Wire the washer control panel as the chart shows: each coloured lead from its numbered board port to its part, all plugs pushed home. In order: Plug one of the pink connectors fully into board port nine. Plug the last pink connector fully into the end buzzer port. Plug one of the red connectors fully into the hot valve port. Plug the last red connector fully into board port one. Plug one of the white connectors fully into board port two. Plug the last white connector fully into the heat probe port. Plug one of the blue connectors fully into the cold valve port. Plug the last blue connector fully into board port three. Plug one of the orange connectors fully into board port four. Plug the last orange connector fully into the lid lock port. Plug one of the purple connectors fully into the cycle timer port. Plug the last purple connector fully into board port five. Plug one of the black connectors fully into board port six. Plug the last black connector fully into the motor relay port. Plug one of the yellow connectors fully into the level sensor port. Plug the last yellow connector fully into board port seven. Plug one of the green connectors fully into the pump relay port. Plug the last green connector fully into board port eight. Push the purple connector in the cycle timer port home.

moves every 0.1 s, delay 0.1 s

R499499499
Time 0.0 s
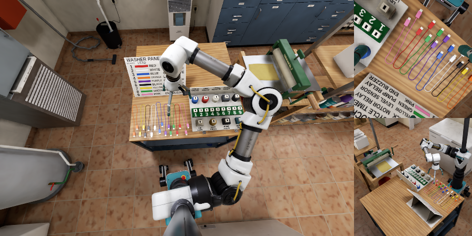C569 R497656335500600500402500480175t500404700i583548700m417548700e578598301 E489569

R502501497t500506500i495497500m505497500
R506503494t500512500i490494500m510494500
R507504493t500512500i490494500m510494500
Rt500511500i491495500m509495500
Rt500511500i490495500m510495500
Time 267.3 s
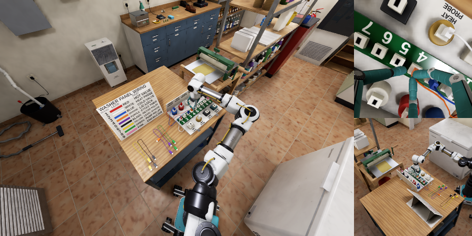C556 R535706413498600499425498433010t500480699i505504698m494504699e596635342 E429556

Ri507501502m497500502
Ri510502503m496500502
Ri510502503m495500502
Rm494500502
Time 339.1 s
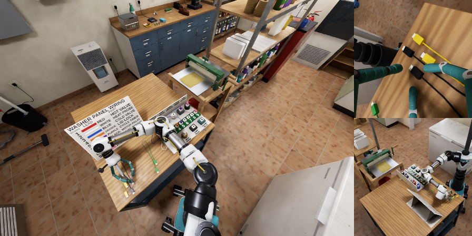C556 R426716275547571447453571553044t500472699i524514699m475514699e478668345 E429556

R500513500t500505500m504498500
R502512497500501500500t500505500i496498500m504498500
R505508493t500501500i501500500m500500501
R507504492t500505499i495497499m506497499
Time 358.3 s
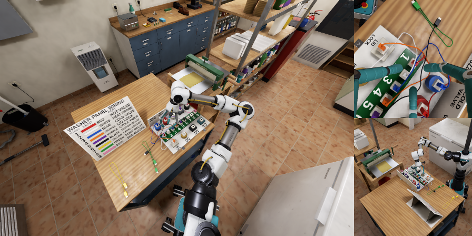C556 R483687355474593473427499568044t500472700i525514699m475514700e589632345 E429556

R471503472477541494500
R471503472476540493500
R471504472476539491500
R471504471475538490500
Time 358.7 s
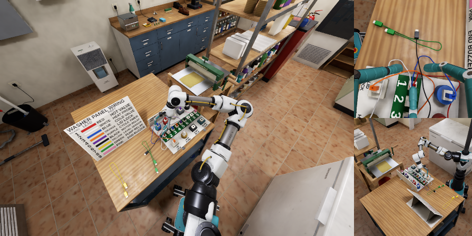C556 R473688346466587464464523590044t500472700i525514699m475514700e587631347 E429556

R471504471474537489500
R471504472473536489500
R471504472473536488500
R471508472473534487500e486505510
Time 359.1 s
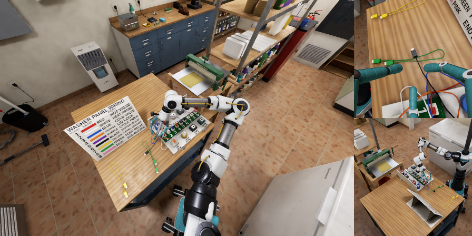C556 R463689337460580455505550586044t500472700i525514699m475514700e583630349 E429556

R470514471473533486500
R472524473476527488500
R476538477482520491500
R481547481489512495500
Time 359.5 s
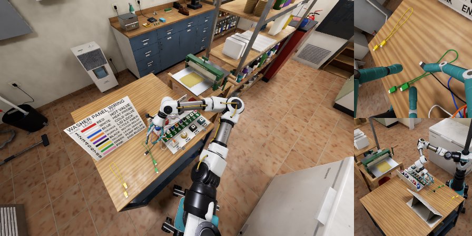C556 R454694328455573448540568561044t500472700i525514699m475514700e578631352 E429556

R486552484
R489549487
R492544490
R494533493
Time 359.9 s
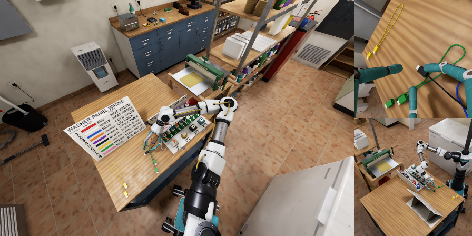C556 R449710323453571447546571553044t500472700i525514699m475514700e572635356 E429556

R497519495
hold
hold
hold
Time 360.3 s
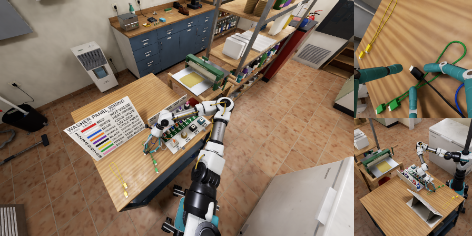C556 R448717322453570447546571553044t500472700i525514699m475514700e570638357 E429556

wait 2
R500501498t500503500i498499500m502498500
R499504497500501500500t500505500i496498500m504497500
R497508495t500505500i496498500m504497500
R497510494t500505500i496498500m504498500
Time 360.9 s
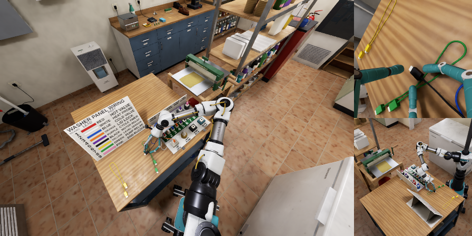C556 R447718321453571447546571553037t500476700i522513699m478512699e569638357 E429556

R497511495t500505500i496497500m504498500
R498510496t500505500i496497500m504498500
R500507498t500505500i496498500m504498500
R500505498t500505500i496498500m504499500
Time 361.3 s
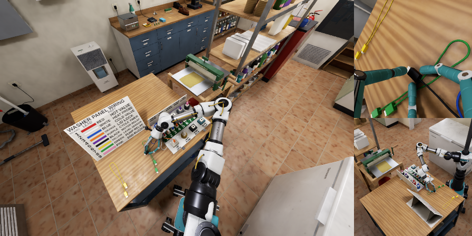C556 R446721320453570447547571553025t500482700i517509699m482508699e568640358 E429556

Rt500505500i496499501m505500501
Rt500505500i496500501
Rt500505500i496500501m505502501
Rt500505500i495500500m506501500
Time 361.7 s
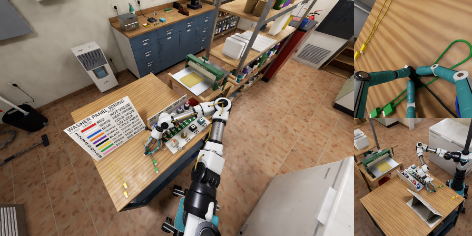C556 R446722321453570447547571553014t500489700i513505699m486504699e567640359 E429556

Rt500505500i499502500m502504500
Rt500505500
Rt500505498i491498498m509499498
Rt500509496i485494495m515496496
Rt500507497i488495497m512497497
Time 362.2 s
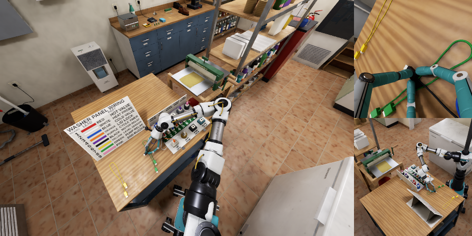C556 R446722321453570447547571553010t500493700i512505699m486504699e567640359 E429556

Rt500507497i488495496m513497496
Rt500508497i487495495m514496496
Rt500509496i485494494m515496495
Rt500510496i484493494m517495494
Rt500511496i482492493m518494494
Rt500512496i481492493m519493493
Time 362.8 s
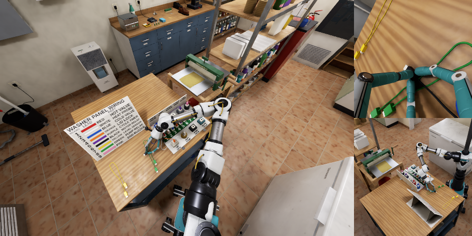C556 R446722320453570447547571553008t500494698i511504699m487503699e567640359 E429556

Rt500513495i480491492m521493492
R501495499
R501485499
R504470502503496502500
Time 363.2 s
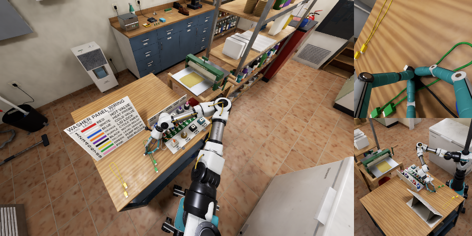C556 R446721320453570447547571553006t500497697i511504699m488503699e568640359 E429556

R510455507508490507500
R517443513514482513500
R523436519519475517500
R526432522522470520500
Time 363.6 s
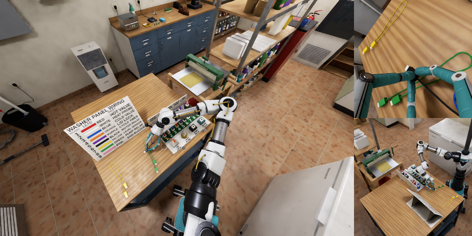C556 R449708323453571448534569564005t500498697i511504699m488503699e572635356 E429556

R528431524524468521500e527495484
R529431524524467521500e524501487
R529431524524467521500e520506490
R529432524524466521500
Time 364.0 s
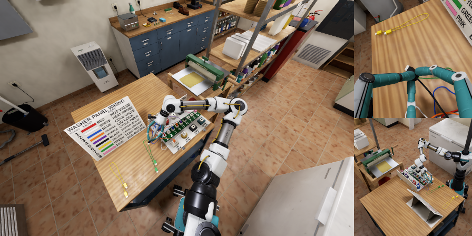C556 R458687331453574451494553585005t500498697i511504699m488503699e581632350 E429556

R530434524524466520500
R533438525524465520500
R537445526524465519500
R543453528523465519500
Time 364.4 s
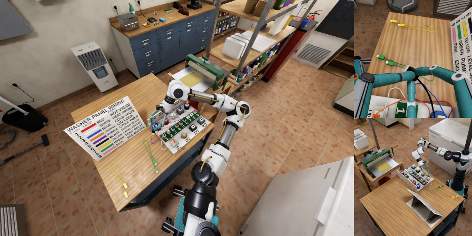C556 R467667340454576454453523585005t500498697i511504699m488503699e586634348 E429556

R548462529523465519500
R555473530523465519500
R561483531524465518500
R568493533524465518500
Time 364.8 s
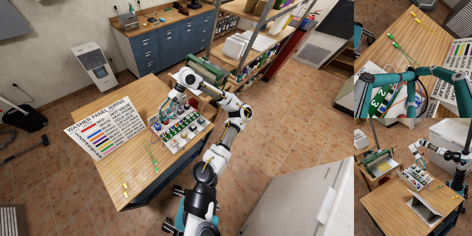C556 R482655350455577456423491563005t500498697i511504699m488503699e590637346 E429556

R572500534523464517500
R575506534523464517500
R576510534523464516500e523513481
R576512534523465516500e524498476
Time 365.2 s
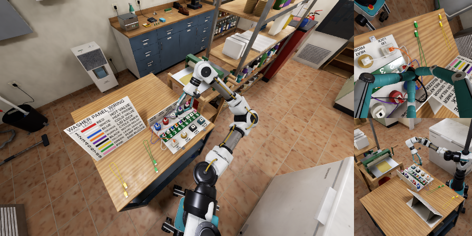C556 R505656362456579458410462524005t500498697i511504699m488503699e598642341 E429556

R576512534522465515500e523483472
R575515534522465515500e520474472
R572519533521466514500e515471475
R567528531519469513500e511475479
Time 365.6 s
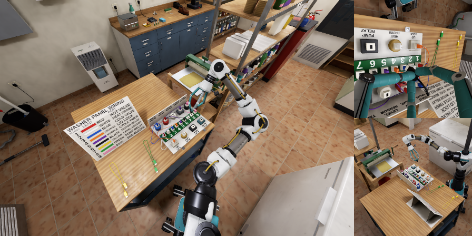C556 R528660373456581460418446480005t500498697i511504699m488503699e606639332 E429556

R560539528517474510500e508489487
R549550524513480508500e505496491
R536559519509486505500e504506496
R525565514506492502500
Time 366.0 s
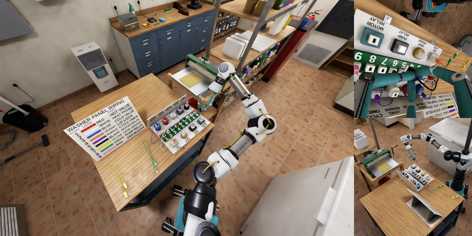C556 R546673383457582462435443451005t500498697i511504699m488503699e609634326 E429556

R517568510
R512563508
R509553506
R506537504
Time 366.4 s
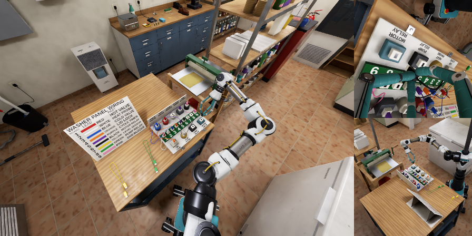C556 R552695387458583463438444445005t500498697i511504699m488503699e611638325 E429556

R503520501501500500500
hold
hold
hold
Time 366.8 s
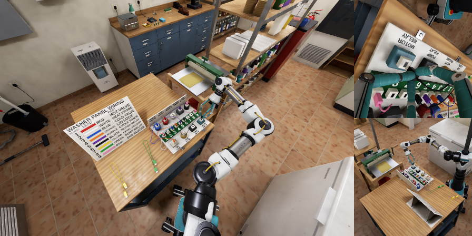C556 R553702388458583463438444445005t500498697i511504699m488503699e611641325 E429556

hold
R501502499499499502500
R502505500497499503500
R502507500497499503500
R501507499498499502500
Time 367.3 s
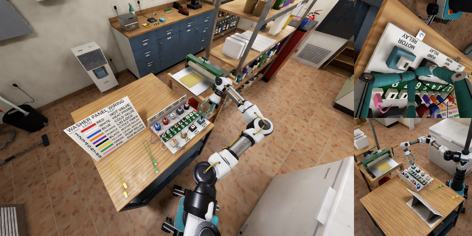C556 R553703388457581461439442446005t500498697i511504699m488503699e611642326 E429556

R500504498499499502500
R499503497
R500503498499500502500
R500503499t500508497i479490491m521491492
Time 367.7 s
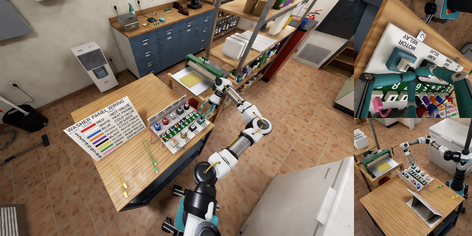C556 R553705388456580460441440446005t500499697i511504699m488503699e610643327 E429556

R500502499499500501500
R500502499
hold
hold
